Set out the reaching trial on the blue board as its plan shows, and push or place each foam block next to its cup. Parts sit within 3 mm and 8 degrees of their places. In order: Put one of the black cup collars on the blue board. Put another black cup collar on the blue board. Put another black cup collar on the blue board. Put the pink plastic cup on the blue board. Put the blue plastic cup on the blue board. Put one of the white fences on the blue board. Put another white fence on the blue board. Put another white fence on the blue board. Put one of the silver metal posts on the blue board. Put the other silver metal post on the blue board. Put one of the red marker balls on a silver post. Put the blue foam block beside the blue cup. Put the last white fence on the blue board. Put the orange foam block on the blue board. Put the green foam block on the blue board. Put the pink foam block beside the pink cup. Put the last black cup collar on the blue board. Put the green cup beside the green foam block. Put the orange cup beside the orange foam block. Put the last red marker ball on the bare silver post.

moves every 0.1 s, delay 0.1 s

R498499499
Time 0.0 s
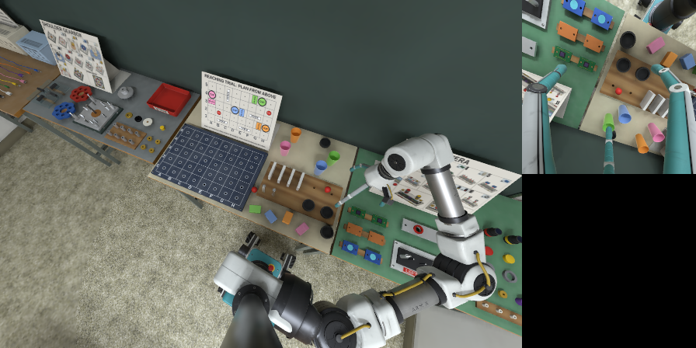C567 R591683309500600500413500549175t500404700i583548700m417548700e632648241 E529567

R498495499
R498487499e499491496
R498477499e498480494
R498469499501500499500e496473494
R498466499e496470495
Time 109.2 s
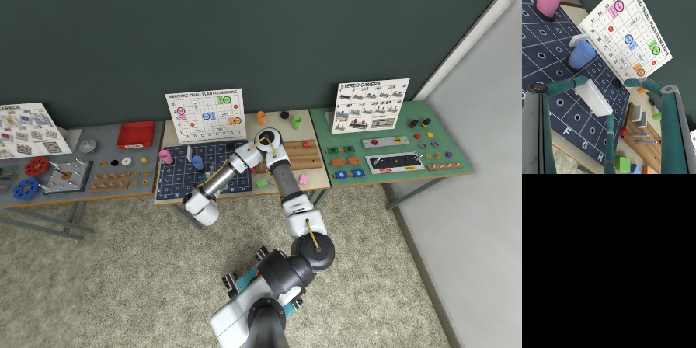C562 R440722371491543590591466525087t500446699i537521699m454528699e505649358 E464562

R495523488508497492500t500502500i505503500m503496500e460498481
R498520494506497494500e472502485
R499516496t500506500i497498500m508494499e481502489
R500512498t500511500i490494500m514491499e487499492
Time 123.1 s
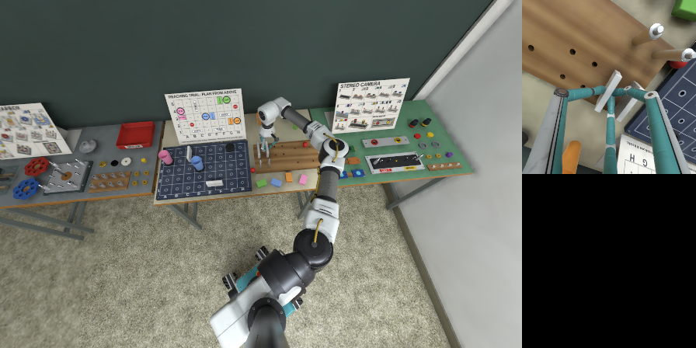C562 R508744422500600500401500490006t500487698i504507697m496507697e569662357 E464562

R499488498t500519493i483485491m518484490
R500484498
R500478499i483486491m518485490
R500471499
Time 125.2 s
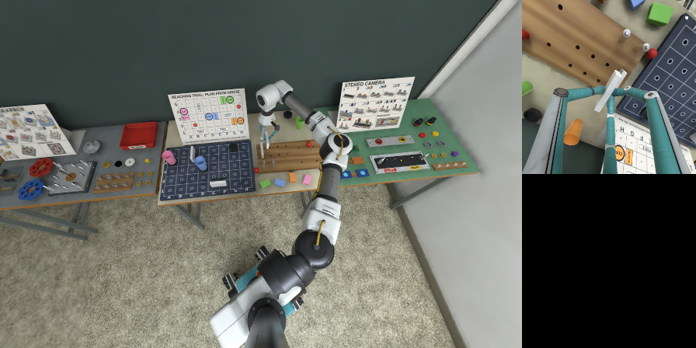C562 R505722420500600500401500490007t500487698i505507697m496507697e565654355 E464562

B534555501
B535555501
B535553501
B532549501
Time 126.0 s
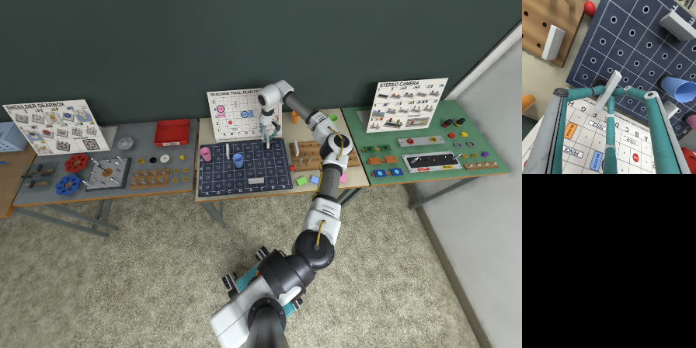C562 R509721422501600500401501490007t500487698i505507697m496507697e572654358 E464562

hold
R503499500500500501500
R502500500
hold
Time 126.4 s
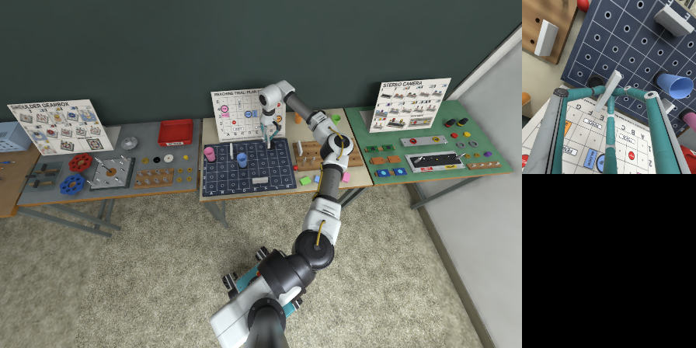C562 R510722423500600500401500490007t500487698i505507697m496507697e571654358 E464562

R496497496
hold
hold
hold
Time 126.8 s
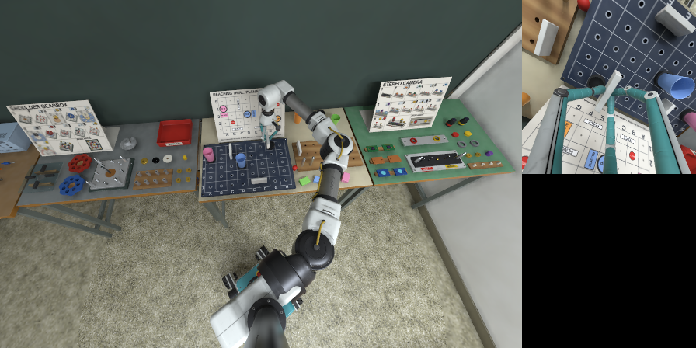C562 R508722422500600500401500490007t500487698i505507697m496507697e569654357 E464562

hold
R500495498500499500500
R499491497500497500500
R496485494500493500500
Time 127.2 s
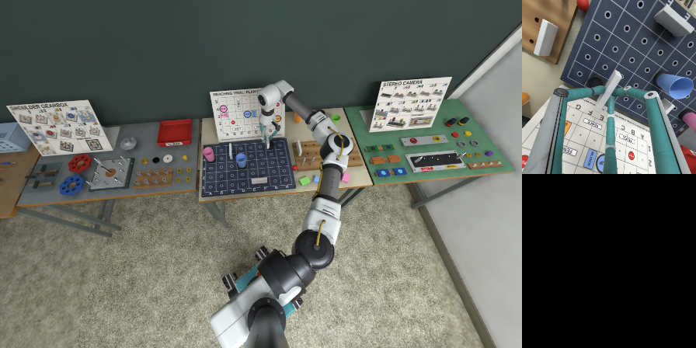C562 R508721422500600500401500489007t500487698i505507697m496507697e569654357 E464562

R492481490500489500500
R484481482500485500500
R477483475500482500500
R471488468500479500500
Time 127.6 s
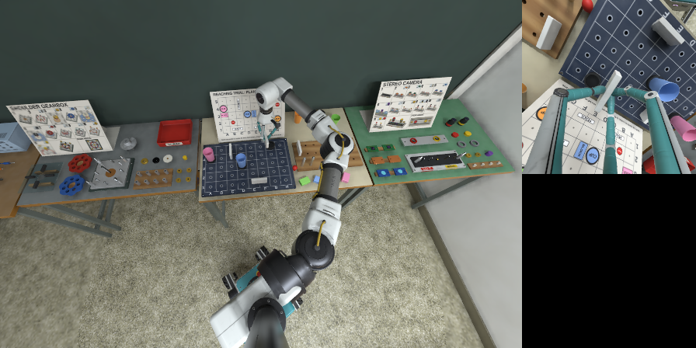C562 R505716419500600500403500477007t500487698i505507697m496507697e569653357 E464562

R467491464500477500500
R465495462500476500500
R465497461500476500500
R465498461500476500500
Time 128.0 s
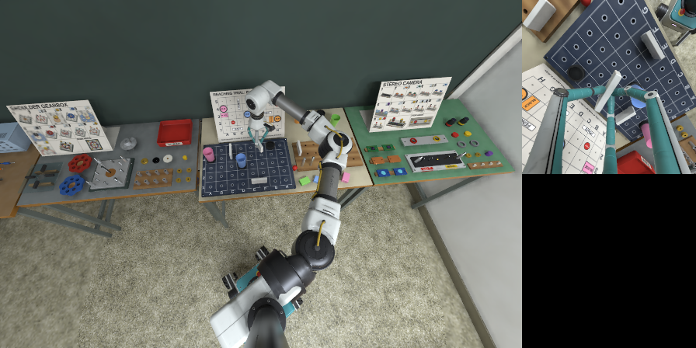C562 R494714408500600500411500454007t500487698i505507697m496507697e568652357 E464562

R465498461500476500500
R464499461499475500500
R464499461499476500500
R465500461499476500500e482499505
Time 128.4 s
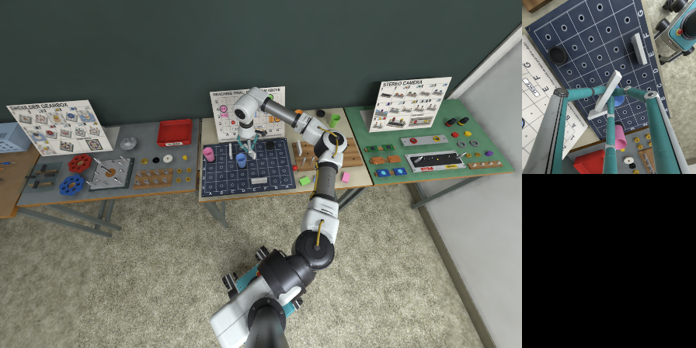C562 R483714396500600500427500431007t500487698i505507697m496507697e564653359 E464562

R465501461500476500500
R465502461500476501500
R465505461500475501500
R465508462500475501500
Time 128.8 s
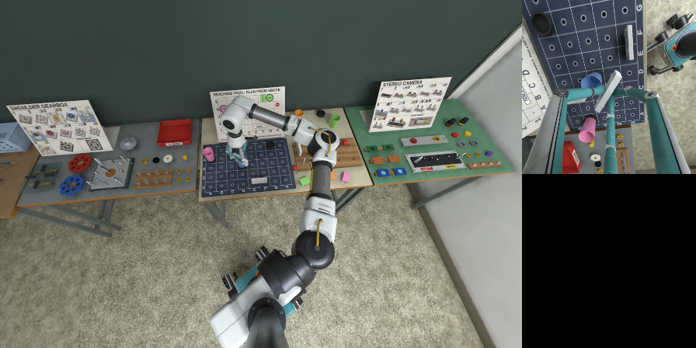C562 R472715384500600500448500415007t500487698i505507697m496507697e558653361 E464562

R466512463500475500500
R468517464500476500500
R470521466500476500500
R474527471500477500500
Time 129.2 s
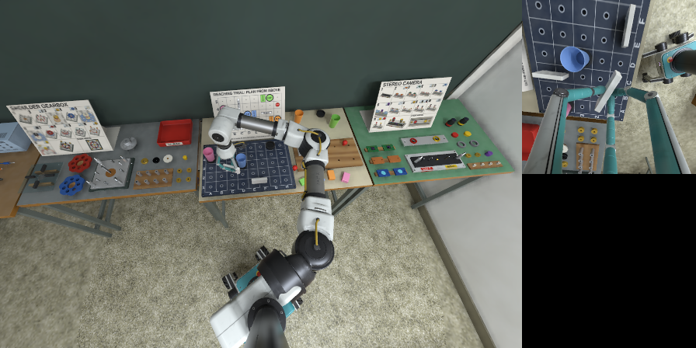C562 R461719373500600500473500404007t500487698i505507697m496507697e550655362 E464562

R478531475500478500500
R484532482500480500500
R490531488500483501500
R495527492500486501500
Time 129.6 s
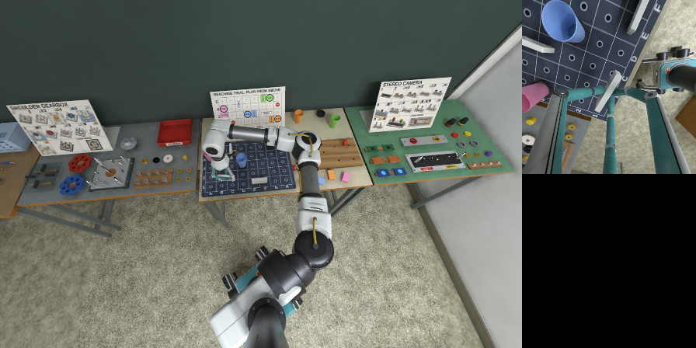C562 R454730366500600500497500400007t500487698i505507697m496507697e543659363 E464562

R497522496500489501500
R499517497
R499512498
R500507498m517485491
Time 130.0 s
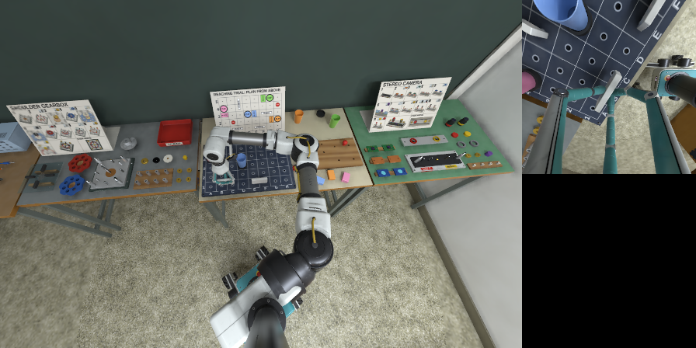C562 R453737364499600500509500400007t500487698i505507697m496507697e542663363 E464562

R500503499
hold
hold
hold
hold
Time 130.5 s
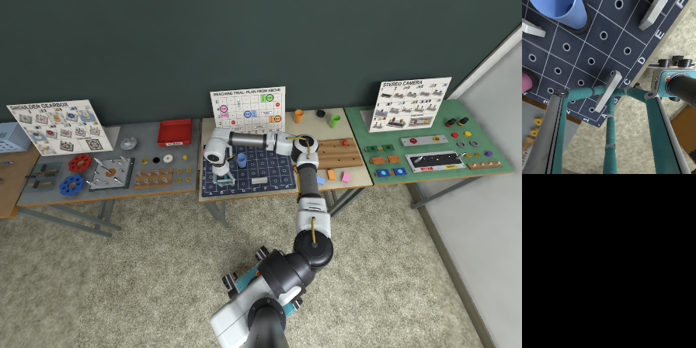C562 R453739365499600500509500400007t500487698i504507697m496507697e542664363 E464562

R500499500
R499499501
R499500501
R499502500
R499503498
R500504498
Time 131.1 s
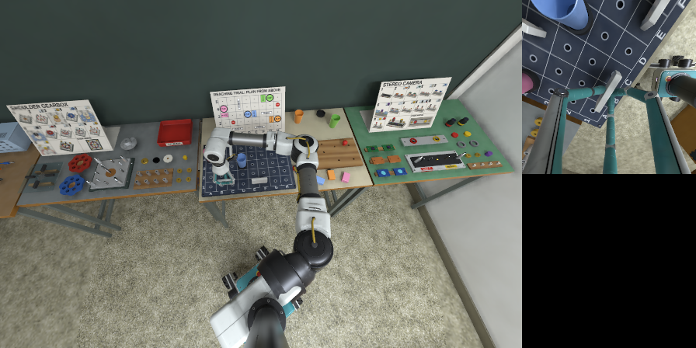C562 R453739365499600500509500400007t500487698i504507697m496507697e542664363 E464562

R500504498
R500505499
R500505498
R500505498
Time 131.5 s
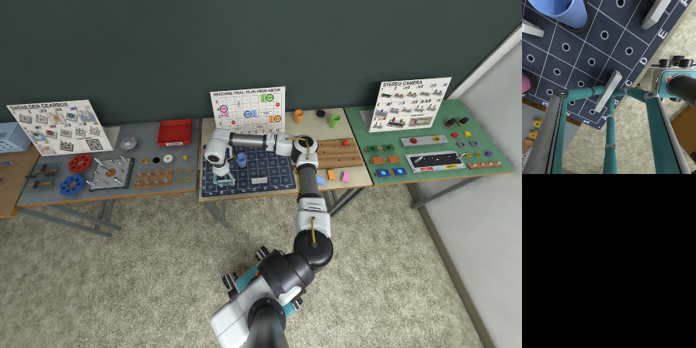C562 R453741365499600500509500400007t500487698i504507697m496507697e542665363 E464562

R500505498
R500505498
R500504498
R500503498
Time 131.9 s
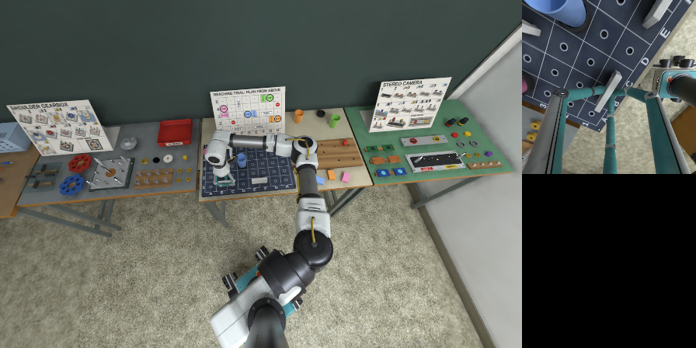C562 R453743365499600500509500400007t500487698i504507697m496507697e542666363 E464562

hold
hold
hold
R500500499500500499500t500509497i491493496m509492496
R500498499t500499500i500500501m500500501
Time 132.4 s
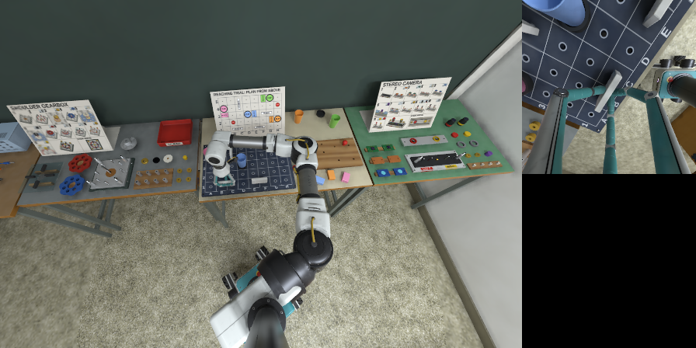C562 R453744365499600500509500400007t500487698i504507697m496507697e542666363 E464562

Ri501500500m499500500e500495501
Rt500499500i501501500m499501500
Rt500499500i502501499m498501499
R500498498t500498500i502501500
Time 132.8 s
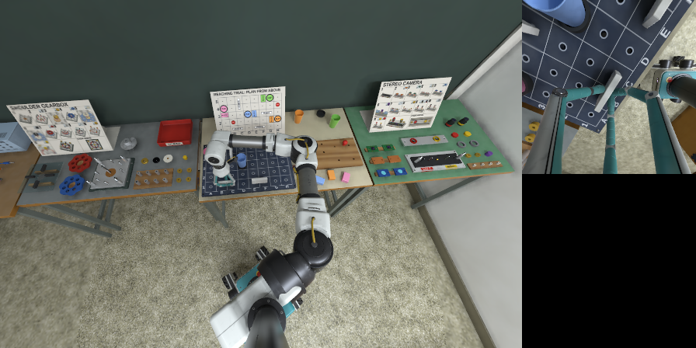C562 R453743365500600500509500400011t500484698i506508697m494508698e542664363 E464562

R499495498t500493500i510503501m489503501
R499490498t500494501i510502502m489503502
R501480499t500497501i509502502m491502502
R505471500500499500500
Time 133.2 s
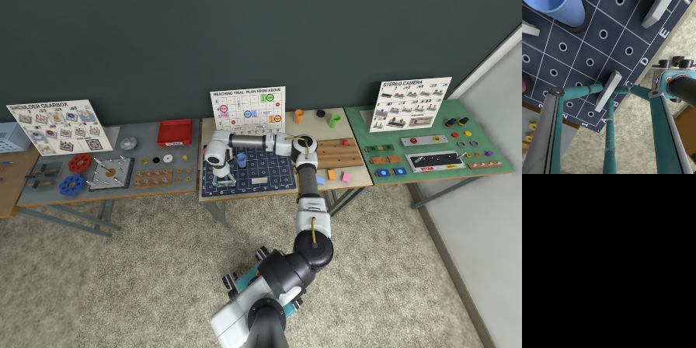C562 R453742365500600500509500400026t500478699i514511698m485511698e542664363 E464562

R520467504500497500500m498500500
R536468509500496500500i501500500
R552476514500495500500i501500500m499500500
R563484517500495500500
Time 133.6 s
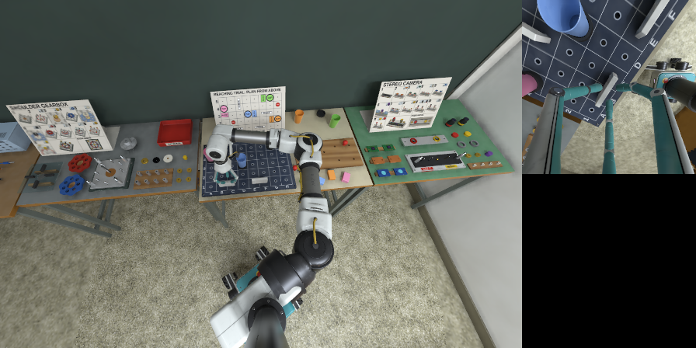C562 R458733366500600500512500401031t500478699i518511699m481511699e547660363 E464562

R568489518500494500500
R570492518500494500500
R570492518500494499500
R570492518500495499500
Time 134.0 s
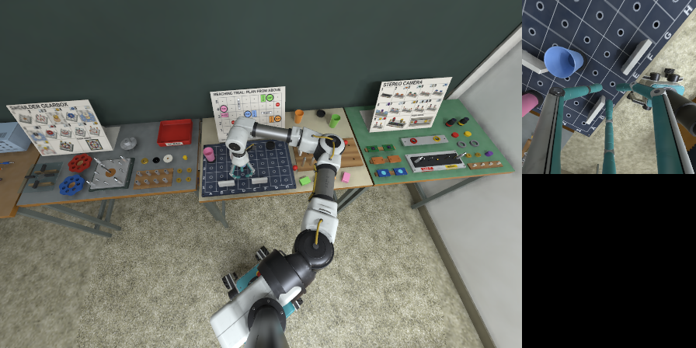C562 R479729372499600500518500402031t500478699i519511699m481511699e567658358 E464562

R569492518500495499500
R569492518500495499500
R570492518500494499500
R570492518500494500500
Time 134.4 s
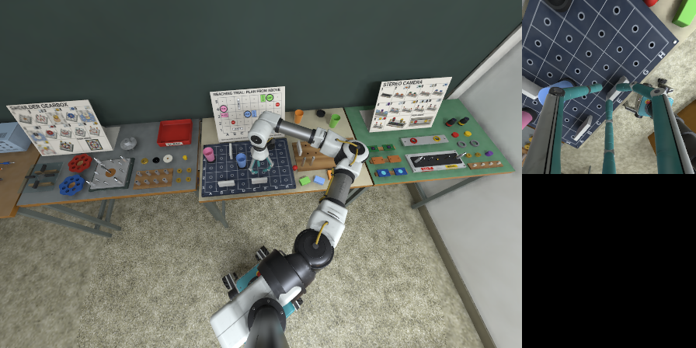C562 R501727378499600500523500403031t500478699i519511699m481511699e585657349 E464562

R570492518500494500500
R570492518500494500500
R570492519500495499500
R569492519500495499500
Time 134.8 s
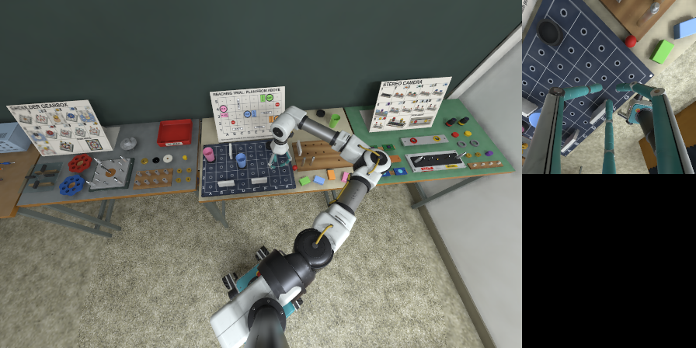C562 R523725384499600500530500405031t500478699i519511699m481511699e600655338 E464562

R569492518500495499500
R569492518501494500500
R568492517501494500500
R565493517501495500500
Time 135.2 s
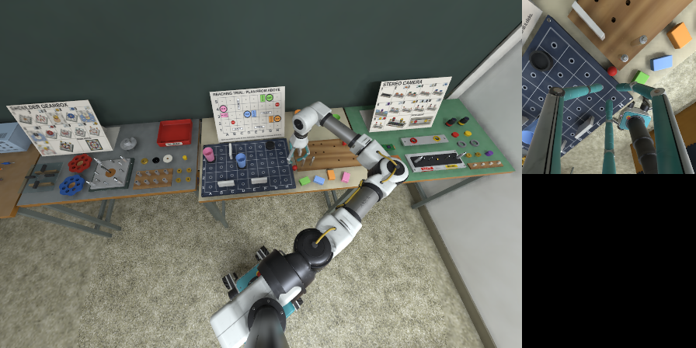C562 R545723391500600499536500407031t500478699i519511699m481511699e609653328 E464562

R558494515500495499500
R550497513500496499500
R538503509e507502492
R526510506501498499500
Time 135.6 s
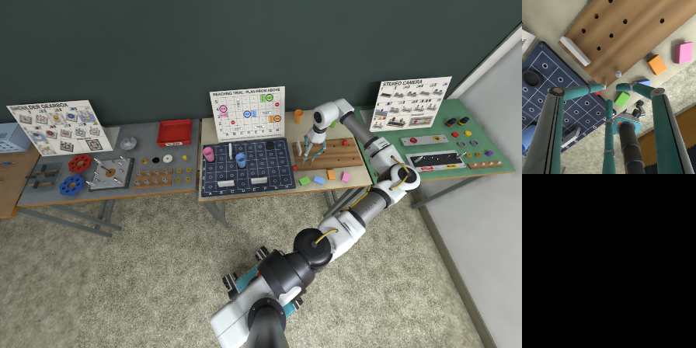C562 R565721396499600499541500409031t500478699i519511699m481511699e614651322 E464562

R514513503
R506512501
R502507499500499500500
R500503498
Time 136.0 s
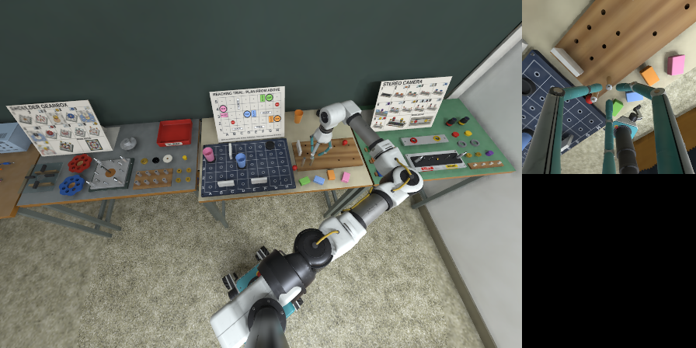C562 R572725398500600500543500410031t500478699i519511699m481511699e615652320 E464562

hold
hold
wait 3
R499501498t500503499i498498499m502498499
R499505498t500507498i492495498m508495498
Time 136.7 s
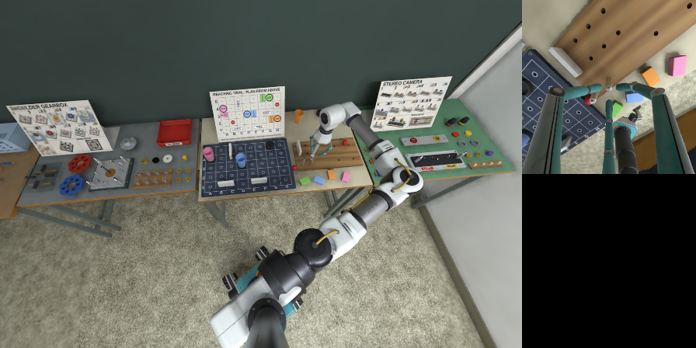C562 R572726398500600500543500410031t500478699i519511699m481511699e615652319 E464562

R499511498t500501500i498499500m502499500
R499516498t500497501i502501501m498501501
R499519498
R500518498
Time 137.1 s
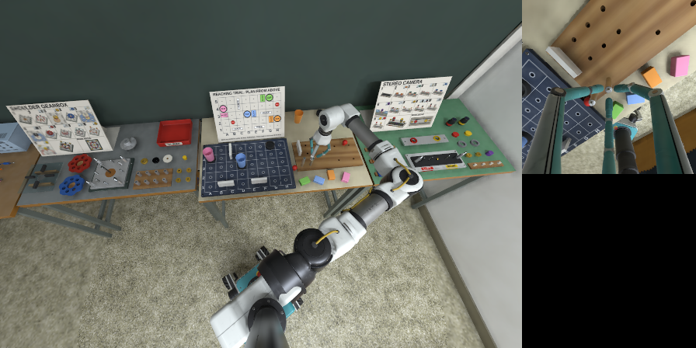C562 R572729398500600500543500410025t500480699i516509699m484509699e615652320 E464562

R500514498
R499509499
R499505499
hold
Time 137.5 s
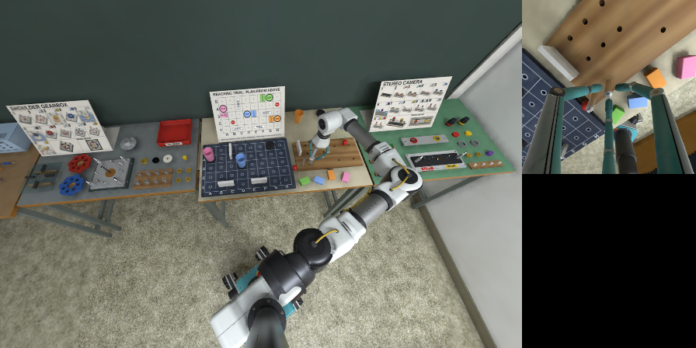C562 R572734398500600500543500410029t500479699i518510699m482510699e615652320 E464562

hold
hold
hold
Rt500505500i496498500m504498500
hold
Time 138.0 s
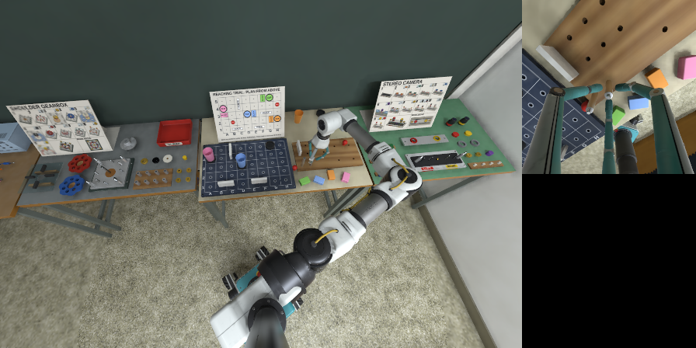C562 R572735398500600500543500410028t500479699i518510699m482510699e615652320 E464562

Rt500505500i496498500
Rt500505500i496498500m504498500
Ri496498500
Rt500505500i496498500m504498500
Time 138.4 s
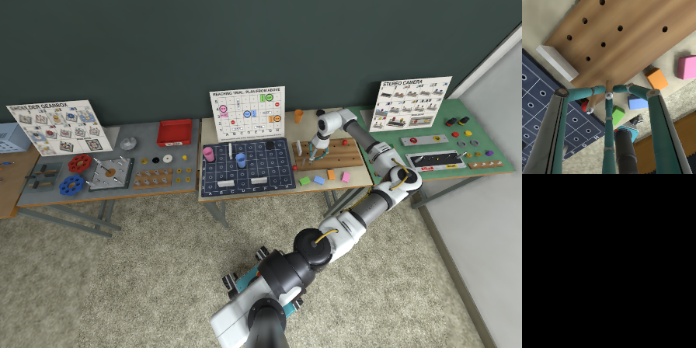C562 R572735398500600500543500410015t500486699i512507699m487507699e615652320 E464562

Rt500500501i501500500m504498500
Rt500503499i496497499m504497499
Rt500508497i490494496m509494496
Rt500509496i488493495
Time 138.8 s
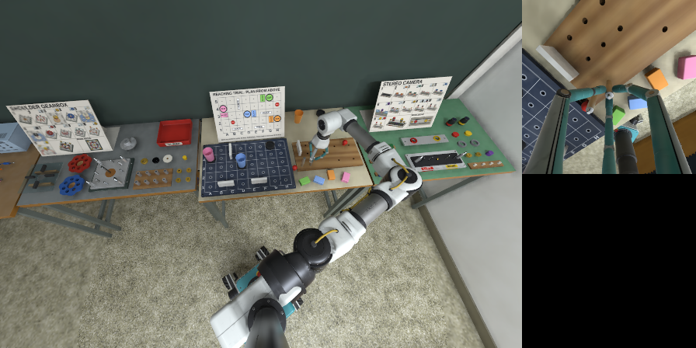C562 R572735398500600500543500410013t500488700i512507700m489506700e615652320 E464562

R500496498m509495496
R500492498
R499486498m510495496
R499480498i489493496
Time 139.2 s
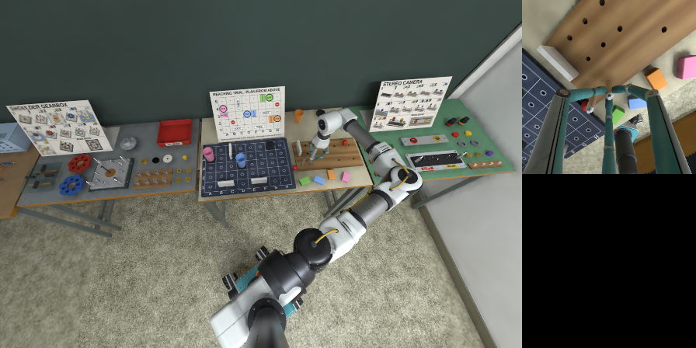C562 R572734398500600500543500410011t500489699i511506699m489506699e615652320 E464562

R499471499
R498460500t500508497i488493495m511494496
R493449502
R486439505t500509497
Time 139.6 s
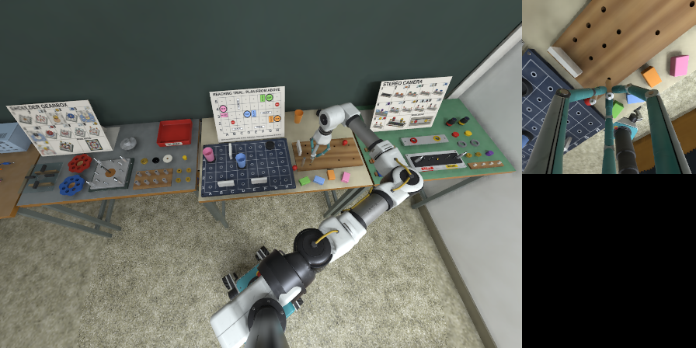C562 R571725398500600500543500410011t500489699i511506699m490506699e615652319 E464562

R475438510i487492495m512494495
R462443516
R450456521t500510497i486491494m513493495e464500544
R440471526e458498547
